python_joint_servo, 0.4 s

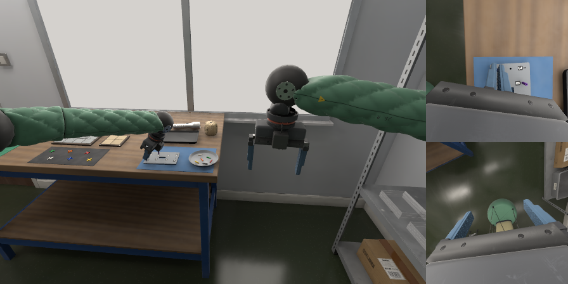R joints 96 36 -82 118 -81 98 -98, 640 -49 230, 0 0 -100, 0 -100 0, 110. L joints 98 46 -112 83 71 -89 122, 909 471 34, 6 50 -86, 99 -12 0, 4. Torso joints 617. Camera 155 19 552, 86 17 -47, 19 -98 0
right.servo_j([1.674, 0.636, -1.425, 2.054, -1.408, 1.715, -1.707])
right.gripper.move(0.110)
left.servo_j([1.706, 0.806, -1.958, 1.446, 1.237, -1.557, 2.125])
left.gripper.move(0.004)
torso.move(0.617)

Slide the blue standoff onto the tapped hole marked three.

right.servo_j([1.675, 0.635, -1.424, 2.055, -1.408, 1.715, -1.704])
left.servo_j([1.672, 0.744, -1.909, 1.303, 1.367, -1.721, 2.428])
left.gripper.move(0.000)
